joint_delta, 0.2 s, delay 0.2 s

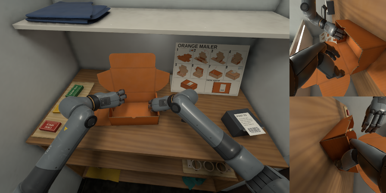R joints 21 32 -32 106 52 -57 -62, 587 -68 26, 52 3 -86, -3 100 2, 4, tips 16 39 122, 25 59 124, 6 60 124, -14 63 120. L joints 1 30 -17 128 36 -50 -72, 573 148 133, 84 5 -54, -8 100 -2, 48, tips 17 -14 124, 26 -79 125, 6 -79 125, -15 -79 121. Torso joints 640. Base. Head 0 46. Camera 130 0 597, 70 0 -72, 0 -100 0

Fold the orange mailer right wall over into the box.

R499500498493503500496496t504518492i499489496m500495498r500500500 L500499498503496498503502t500505500i501494501m500508496r500503499
